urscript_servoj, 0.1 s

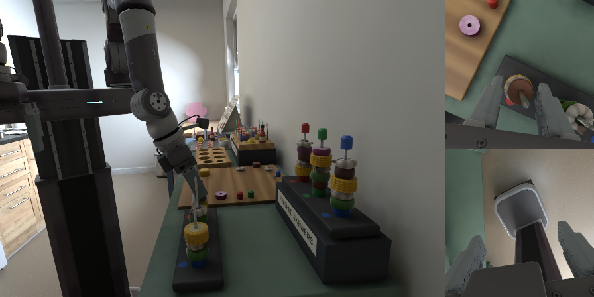R joints -17 7 34 123 0 16 32, 309 -114 230, 0 0 -100, -26 -97 0, 94. L joints -8 43 37 89 -71 25 -28, 435 229 95, 9 39 -92, 97 -26 -1, 42. Torso joints 887. Base. Camera 921 -23 317, -81 55 -23, 57 82 -4
servoj([-0.2911, 0.1279, 0.5853, 2.1485, 0.0003, 0.2787, 0.5516]) # right
rq_move(0) # right
servoj([-0.1321, 0.7485, 0.6501, 1.5524, -1.2469, 0.4316, -0.4959]) # left
rq_move(140) # left
set_torso([0.887])
set_base([0.000, 0.000, 0.0000])

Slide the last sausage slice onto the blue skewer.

servoj([-0.2919, 0.1276, 0.5853, 2.1488, -0.0002, 0.2786, 0.5529]) # right
servoj([-0.0984, 0.7144, 0.5889, 1.6116, -1.1555, 0.4490, -0.5705]) # left
set_base([0.000, 0.000, -0.0003])
